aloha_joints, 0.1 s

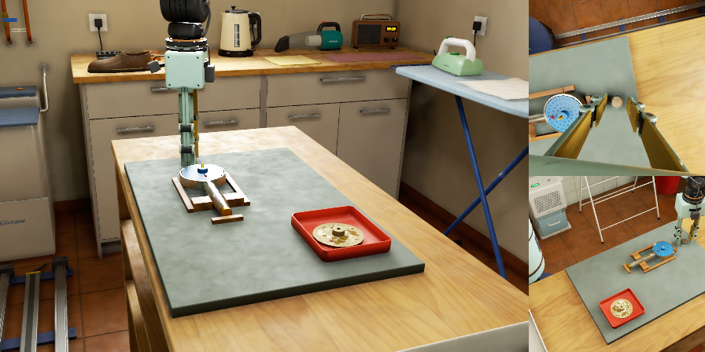R joints 35 48 89 0 44 -104, 744 -493 49, 0 0 -100, 94 -34 0, 50. Torso joints 114. Camera -480 -229 483, 87 -32 -37, -34 -94 2
[0.603, 0.832, 1.548, -0.002, 0.764, -1.823, 0.28, 0.114]

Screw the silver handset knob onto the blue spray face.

[0.604, 0.834, 1.551, -0.003, 0.755, -1.823, 0.28, 0.114]
